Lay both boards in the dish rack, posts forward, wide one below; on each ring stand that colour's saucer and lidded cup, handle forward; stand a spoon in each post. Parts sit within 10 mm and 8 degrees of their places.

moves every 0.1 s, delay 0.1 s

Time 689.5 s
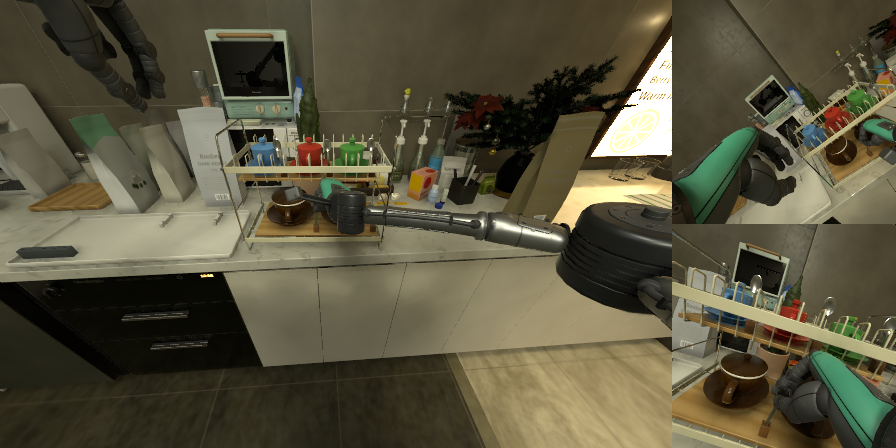C537 R487580377463579548510452587000t516540624i525552626m506553625r490543556l478542551e578544294 L442508325499593537499537407014t515467625i524439625m506439625r490460566l479461560e381529264 E500530

R498505502501501499500
R500500500500500500500
Rt502511497
hold
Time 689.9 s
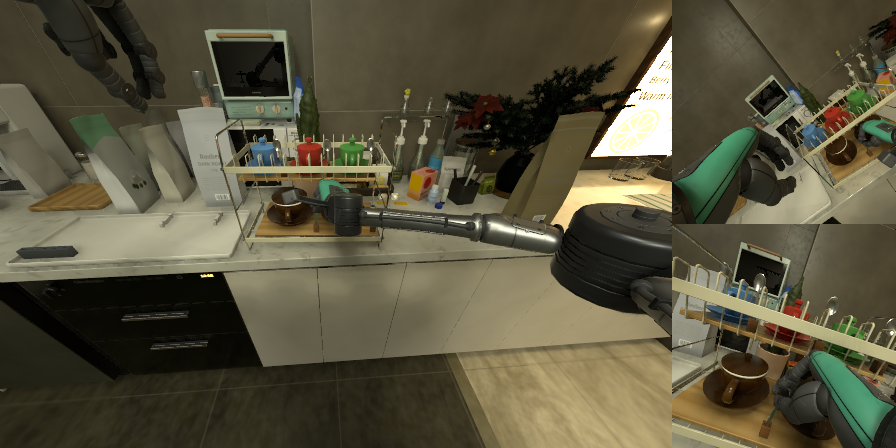C537 R486580377464579549510451587000t516540624i525553626m506553626r490543556l478542551e577544294 L442508325499593537499537407014t515467625i524439625m506439625r490460566l479461560e381529264 E500530

R500499500501500500500
hold
hold
hold
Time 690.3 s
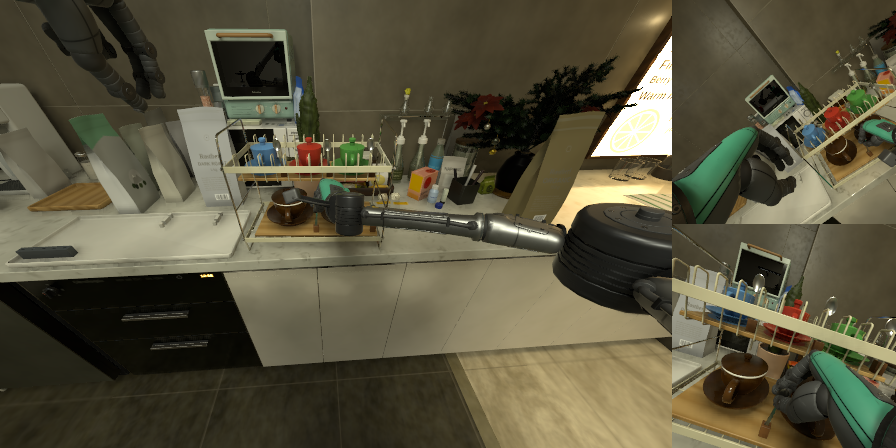C537 R486580377464579549510451587000t515540625i525553626m506553626r490543556l478542551e578544294 L442508325499593537499537407014t515467625i524439625m506439625r490460566l479461560e381529264 E500530

R500499500500500500500t502509497i498494498
Rt501503499i499498499m500498499
Rt500499500i500501500m500501500
Rt500499500m500502500
Rt500499500i500503501m500502500
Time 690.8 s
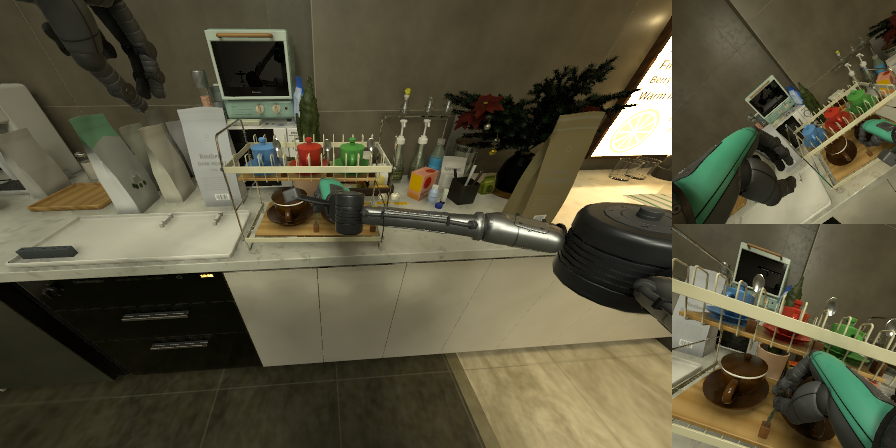C537 R486580377464579549510451587001t515537625i524552626m506554626r490543556l478542551e578544293 L442508325499593537499537407014t515467625i524439625m506439625r490460566l479461560e381529264 E500530

R500501499t500499500i501507502m500502500
Rt501496499i500505499m500505499r500500501l500500501
Rt500494499i499509498m500507499r500500503l501498503
Rt500496500i499507499m500505500r500499503l501497504
